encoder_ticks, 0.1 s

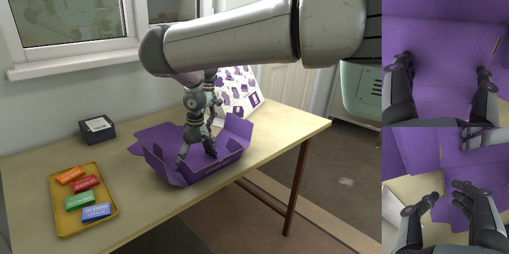R joints 83 17 -107 62 -65 10 59, 613 -102 70, -4 15 -99, 20 97 14, 26, tips 0 -22 145, 23 21 146, 0 22 146, -23 21 147. L joints 79 12 -110 76 -65 -5 53, 530 51 17, 0 -1 -100, 20 98 0, 126, tips 0 76 145, 23 -74 147, 0 -74 147, -23 -74 147. Torso joints 769. Base. Camera 35 621 544, 59 -66 -46, -75 -66 -2
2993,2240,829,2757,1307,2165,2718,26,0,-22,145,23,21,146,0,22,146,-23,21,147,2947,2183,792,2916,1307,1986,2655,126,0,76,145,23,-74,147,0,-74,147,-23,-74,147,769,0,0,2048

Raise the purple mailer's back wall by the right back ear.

2976,2231,824,2735,1321,2163,2707,25,0,-23,145,23,22,146,0,23,146,-23,19,147,2938,2168,782,2899,1308,1980,2656,117,0,69,148,23,-71,148,0,-73,147,-23,-72,147,768,0,0,2048
